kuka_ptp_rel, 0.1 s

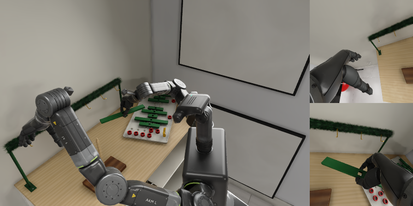R joints 111 60 -72 120 68 -102 107, 491 -271 264, 30 27 -92, 67 -74 0, 13, tips 15 27 124, 15 67 125, 7 45 63, -10 43 56, -22 42 51. L joints 125 15 -47 43 53 -110 18, 594 202 479, 0 0 -100, -100 0 0, 96, tips 15 12 123, 21 -106 124, 4 -106 125, -13 -107 122, -28 -104 102. Torso joints 215. Base. Camera 90 654 1031, 18 -79 -58, -98 -21 -2

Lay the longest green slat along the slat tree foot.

R: PTP_REL {A1 1.19, A2 -3.81, A3 -0.27, A4 -2.09, A5 0.68, A6 -0.16, A7 0.05}
R: GRIP(0.0)
